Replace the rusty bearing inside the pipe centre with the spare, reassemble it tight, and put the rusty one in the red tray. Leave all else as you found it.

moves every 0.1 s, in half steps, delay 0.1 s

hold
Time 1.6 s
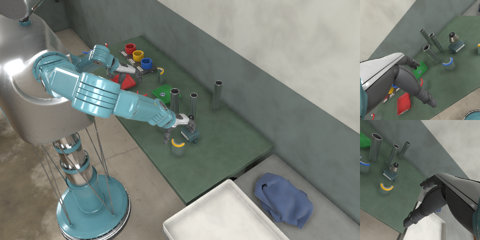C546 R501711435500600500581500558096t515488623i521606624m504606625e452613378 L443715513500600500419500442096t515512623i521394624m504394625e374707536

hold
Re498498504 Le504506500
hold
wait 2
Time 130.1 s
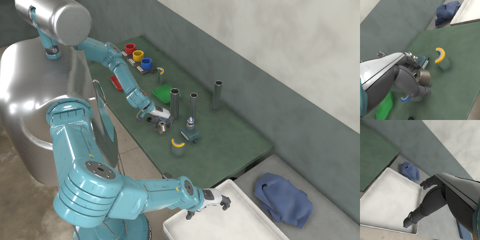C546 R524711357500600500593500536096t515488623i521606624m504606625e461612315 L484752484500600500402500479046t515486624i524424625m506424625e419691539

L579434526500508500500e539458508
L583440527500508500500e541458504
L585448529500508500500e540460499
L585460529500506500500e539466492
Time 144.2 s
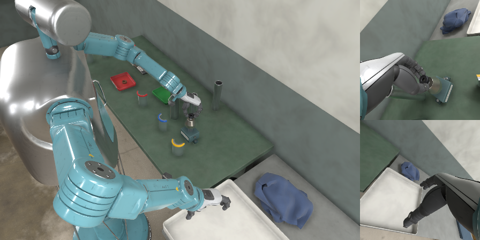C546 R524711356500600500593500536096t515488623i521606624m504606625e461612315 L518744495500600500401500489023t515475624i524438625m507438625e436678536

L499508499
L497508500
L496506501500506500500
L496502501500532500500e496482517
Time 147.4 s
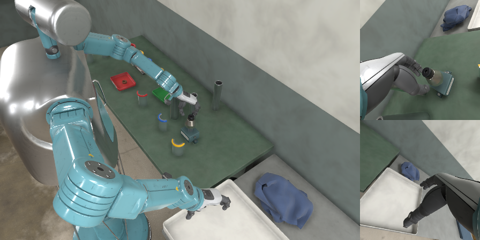C546 R523711357500600500593500536096t515488623i521606624m504606625e461612315 L514746497500600500401500489039t515479624i523423626m506427625e432680538

L506502438i500505499
L523502463
L540500499i500501500m500504500
L531498529m500501500
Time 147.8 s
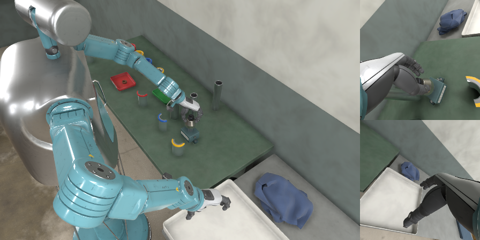C546 R523711356500600500593500536096t515488623i521606624m504606625e461612315 L517746489500600500401500490037t515479624i523428625m506427625e436682533

L509500543
L499500549
L494500553e483488529
L477502537t496494499e475490533
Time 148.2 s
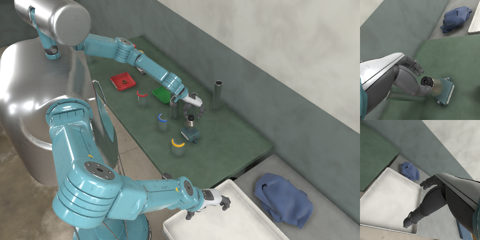C546 R523711356500600500593500536096t515488623i521606624m504606625e461612315 L519746498500600500401500490041t517484625i524428625m506427625e436680534

L457502509
L467500478t500499500
L491498454
L504500438
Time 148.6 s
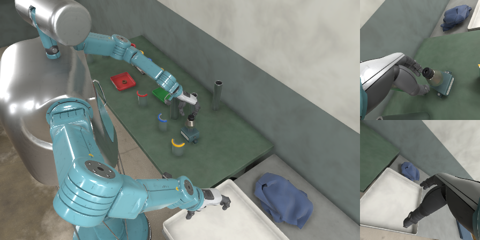C546 R523711357500600500593500536096t515488623i521606624m504606625e461612315 L514746499500600500401500489038t514479624i523424626m506427625e431680539

L506502438
L525502465
L540500499m500504499
L531498529m500501500
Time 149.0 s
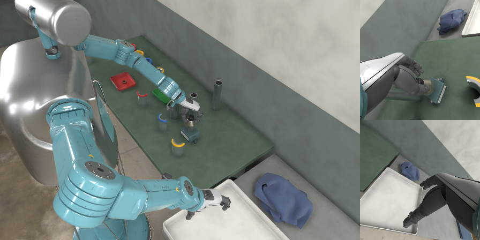C546 R523711356500600500593500536096t515488623i521606624m504606625e461612315 L517746489500600500401500490037t515479624i524427626m506427625e436682532

L509500543
L496500549e486488526
L493502552e483486529
L477502537t496494499
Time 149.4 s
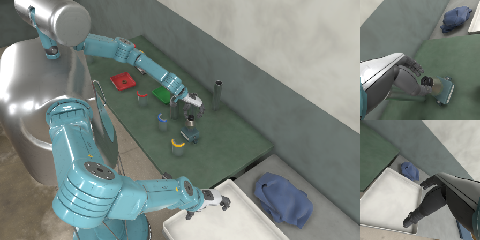C546 R523711356500600500593500536096t515488623i521606624m504606625e461612315 L519746498500600500401500490041t517483625i524427626m506427625e436680534

L458502510
L467500478t500499500
L490500453
L504500438
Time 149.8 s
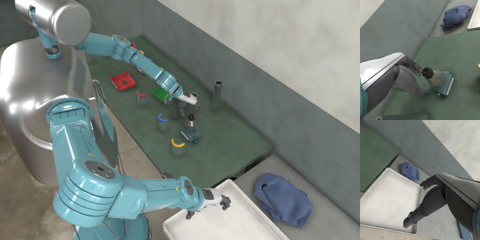C546 R523711357500600500593500536096t515488623i521606624m504606625e461612315 L513746499500600500401500489038t514479624i523424626m506427625e431680539

L508502440
L525500465i500504499
L540500499i500501500m500504499
L532498527
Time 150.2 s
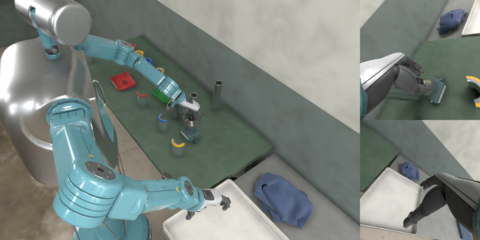C546 R523711356500600500593500536096t515488623i521606624m504606625e461612315 L519746490500600500401500490036t515479624i524428625m506427625e437682531

L509500543i500499500m500501500e495486518
L496500549m500499500e487486528
L491500553m500499500
L477502537t495494499
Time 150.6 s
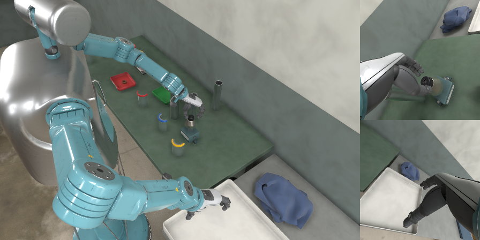C546 R523711356500600500593500536096t515488623i521606624m504606625e461613315 L519746499500600500401500490039t516482625i524427625m506427625e435679536

L458502510t498496499
L467500478t500499500
L491500454
L505500439t501501500
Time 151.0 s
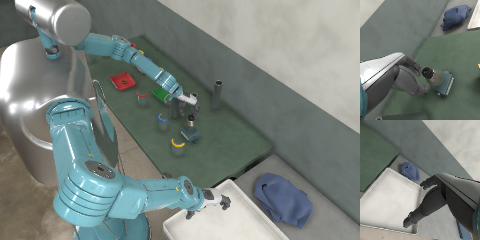C546 R523711357500600500593500536096t515488623i521606624m504606625e461612315 L513746499500600500401500489038t514478624i523424626m506427625e431680539

L508502440i501506500
L525502465i500504500
L541500498i500501500m500504499e530490476
L531498526e514484498
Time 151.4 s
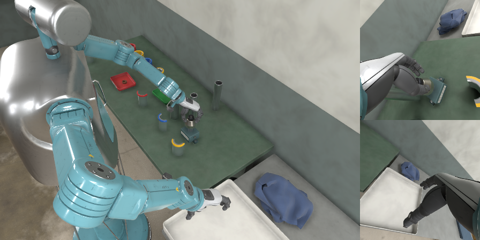C546 R523711356500600500593500536096t515488623i521606624m504606625e461612315 L518746489500600500401500490037t515479624i524428625m506426625e436683532

L509500543i500499500m500501500
L496500549
L491500553t496497500
L477500537t495494500
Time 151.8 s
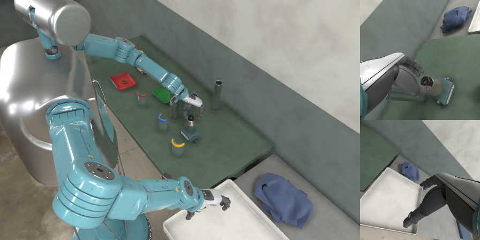C546 R523711356500600500593500536096t515488623i521606624m504606625e461612315 L519746498500600500401500490041t517484625i524427625m506428625e436680534

L458502510t498496500
L467502478t500499500
L491500454
L505500439
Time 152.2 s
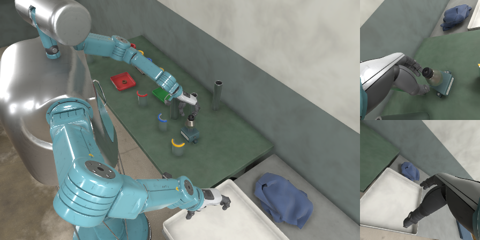C546 R523711357500600500593500536096t515488623i521606624m504606625e461612315 L513746499500600500401500489038t514479624i524424626m506428625e431681539

L508502440i500505499e526506469
L523502463
L540500499i500501500
L531498529
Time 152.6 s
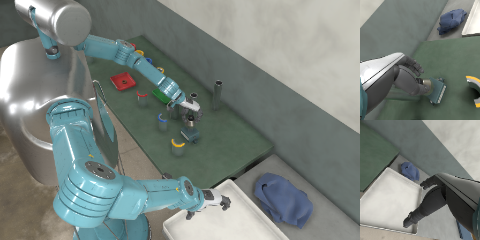C546 R523711356500600500593500536096t515488623i521606624m504606625e461612315 L517747489500600500401500490036t515479624i524428625m506427625e436682532

L509500543
L496500549
L491500553
L477500537t496494499
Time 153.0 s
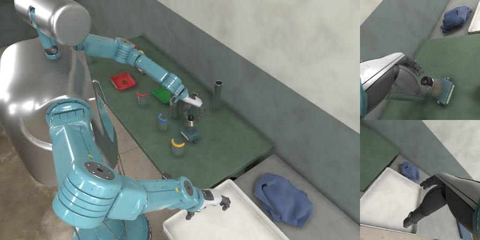C546 R523711356500600500593500536096t515488623i521606624m504606625e461612315 L519746499500600500401500490039t516482625i524428625m506427625e435680535

L458502510
L467502478t500499500
L491500457e512504487
L504500462i500501500
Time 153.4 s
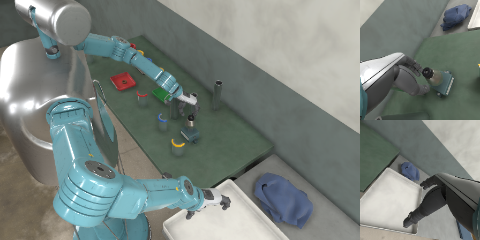C546 R523711357500600500593500536096t515488623i521606624m504606625e461612315 L514746497500600500401500489039t515479624i524423626m506428625e432681537

L501502480i500505499
Li500505499
Li500505499m500501500
L497500494
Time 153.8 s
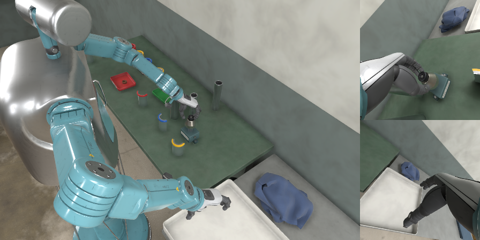C546 R524711357500600500593500536096t515488623i521606624m504606625e461612315 L514746495500600500401500489039t515479624i524424626m506426625e433681536

L500500473i499506499
L504500456i499506499
L523500469m501504499
L541500498i500499501m501505499
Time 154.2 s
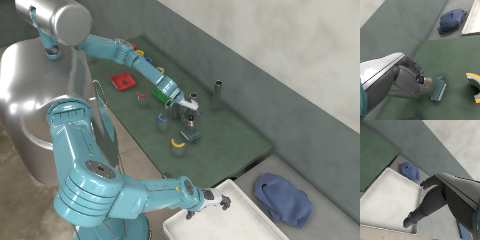C546 R523711356500600500593500536096t515488623i521606624m504606625e461612315 L516747489500600500401500490035t515479624i523430625m506427626e436682532

L531498526i500497501m500501500
L509500543
L496500549
L491502553m500499500
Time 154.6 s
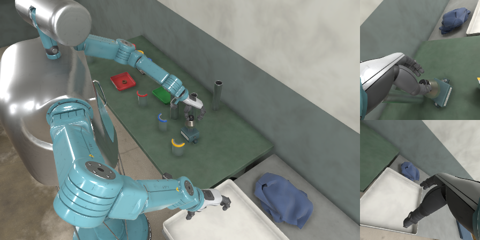C546 R523711356500600500593500536096t515488623i521606624m504606625e461612315 L520746495500600500401500490041t519484625i524428626m506428625e437681532

L477502537t495494499
L458502510t498496499e470498529
L467500478t500499500e488502511
L491500454e512508484
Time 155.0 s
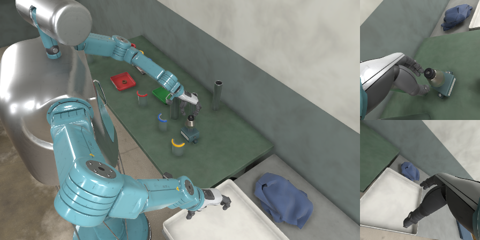C546 R523711357500600500593500536096t515488623i521606624m504606625e461612315 L513747500500600500401500489037t514478624i523426626m506427625e431681539

L505500439e523512469
L508502440i501505499e523510466
L523500466i500503499
L540500499i500501500m500504499
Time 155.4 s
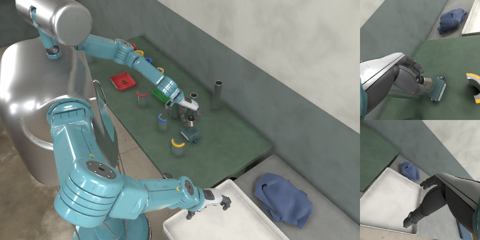C546 R524711356500600500593500536096t515488623i521606624m504606625e461612315 L515747489500600500401500490037t515479624i524427625m506425626e435682534

L532500527m500501500
L510500542
L496500549
L491500553
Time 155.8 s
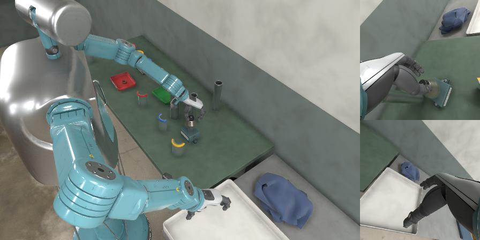C546 R524712356500600500593500536096t515488623i521606624m504606625e461612315 L520747494500600500401500490041t519484625i524428625m506427625e437681532

L475500538t495493499
L458502510t498496499
L467502478t500499500e487504509
L491500454e514504485
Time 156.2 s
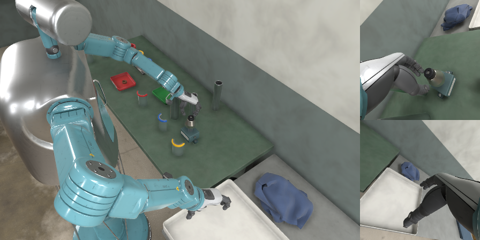C546 R524711357500600500593500536096t515488623i521606624m504606625e461612315 L514747500500600500401500490036t514478624i524428625m506427625e431681538

L505500439t501501500
L508500440
L523500466i500503499
L540500499m500504499
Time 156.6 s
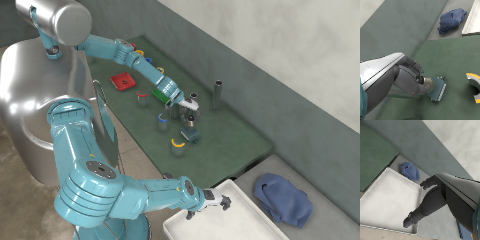C546 R524712356500600500593500536096t515488623i521606624m504606625e461612315 L515747489500600500401500490038t515479624i524427626m506425626e435682534

L532500527m500501499
L510500542i500499500
L496500549
L494500551t496497500
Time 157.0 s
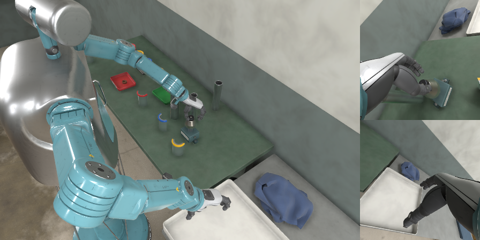C546 R524711356500600500593500536096t515488623i521606624m504606625e461612315 L520747494500600500401500490041t519484625i524428625m506427625e437681532

L488502519t495493500
L483502483
L496500474t500499500
L515498490e516494488
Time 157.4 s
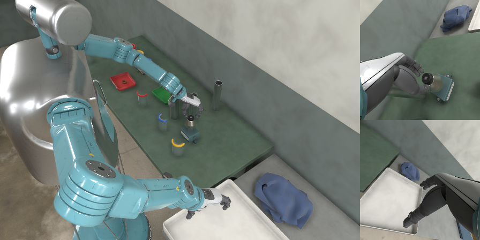C546 R524711357500600500593500536096t515488623i521606624m504606625e461612315 L517747497500600500401500490036t514478625i524427625m506427625e434682535

L515500516e508490500
L503500530e494492514
L489500512
L481500479
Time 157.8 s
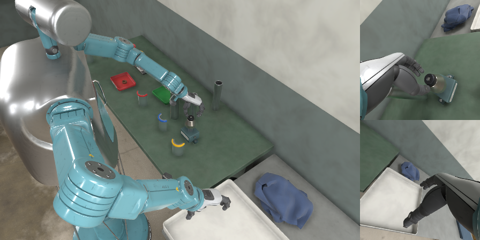C546 R524711357500600500593500536096t515488623i521606624m504606625e461612315 L519747500500600500401500490038t515480625i524427625m506427625e435680535

L486500478
L494500490
hold
hold
